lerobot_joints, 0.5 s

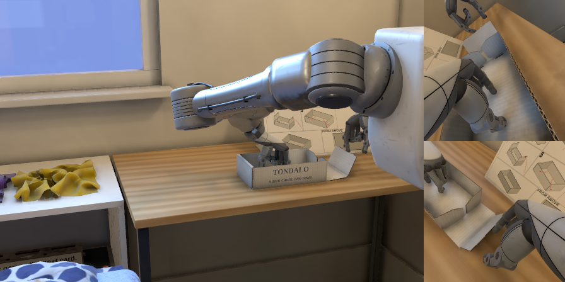R joints 45 52 -47 109 63 -68 46, 627 -179 843, -29 21 -93, 93 30 -22, 28, tips 14 21 134, 17 83 136, 7 47 80, -11 44 71. L joints 62 43 -69 88 96 -50 -38, 660 90 778, 0 -1 -100, -10 99 -1, 32, tips 13 -14 134, 17 -77 134, 7 -47 79, -11 -44 70. Torso joints 676. Base. Camera -709 713 1305, 92 -28 -27, -29 -96 -1
{"right_j1.pos": 44.6, "right_j2.pos": 52.0, "right_j3.pos": -47.5, "right_j4.pos": 109.1, "right_j5.pos": 63.2, "right_j6.pos": -68.4, "right_j7.pos": 46.5, "right_grip.pos": 27, "right_thumb_x.pos": 13.6, "right_thumb_y.pos": 20.6, "right_thumb_z.pos": 134.4, "right_index_x.pos": 17.0, "right_index_y.pos": 83.3, "right_index_z.pos": 135.7, "right_middle_x.pos": 7.1, "right_middle_y.pos": 47.0, "right_middle_z.pos": 79.9, "right_ring_x.pos": -10.8, "right_ring_y.pos": 43.5, "right_ring_z.pos": 71.2, "left_j1.pos": 61.6, "left_j2.pos": 42.9, "left_j3.pos": -69.4, "left_j4.pos": 88.0, "left_j5.pos": 95.7, "left_j6.pos": -49.6, "left_j7.pos": -37.6, "left_grip.pos": 31, "left_thumb_x.pos": 12.6, "left_thumb_y.pos": -13.7, "left_thumb_z.pos": 133.5, "left_index_x.pos": 16.9, "left_index_y.pos": -77.3, "left_index_z.pos": 134.5, "left_middle_x.pos": 7.0, "left_middle_y.pos": -47.0, "left_middle_z.pos": 78.6, "left_ring_x.pos": -10.7, "left_ring_y.pos": -44.1, "left_ring_z.pos": 69.8, "t1.pos": 676.2, "forward.pos": 0.0, "left.pos": 0.0, "turn_left.pos": 0.0}

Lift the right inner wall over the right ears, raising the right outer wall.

{"right_j1.pos": 33.8, "right_j2.pos": 54.9, "right_j3.pos": -40.0, "right_j4.pos": 107.1, "right_j5.pos": 68.6, "right_j6.pos": -55.1, "right_j7.pos": 44.3, "right_grip.pos": 26, "right_thumb_x.pos": 13.9, "right_thumb_y.pos": 20.5, "right_thumb_z.pos": 134.4, "right_index_x.pos": 16.2, "right_index_y.pos": 80.9, "right_index_z.pos": 135.7, "right_middle_x.pos": 7.1, "right_middle_y.pos": 47.1, "right_middle_z.pos": 80.0, "right_ring_x.pos": -10.8, "right_ring_y.pos": 43.5, "right_ring_z.pos": 71.3, "left_j1.pos": 60.3, "left_j2.pos": 42.1, "left_j3.pos": -69.1, "left_j4.pos": 86.2, "left_j5.pos": 96.7, "left_j6.pos": -49.1, "left_j7.pos": -40.4, "left_grip.pos": 35, "left_thumb_x.pos": 12.6, "left_thumb_y.pos": -15.3, "left_thumb_z.pos": 133.7, "left_index_x.pos": 16.0, "left_index_y.pos": -87.4, "left_index_z.pos": 135.7, "left_middle_x.pos": 7.0, "left_middle_y.pos": -47.0, "left_middle_z.pos": 78.7, "left_ring_x.pos": -10.7, "left_ring_y.pos": -44.1, "left_ring_z.pos": 69.9, "t1.pos": 675.1, "forward.pos": 0.1, "left.pos": 0.0, "turn_left.pos": 0.0}
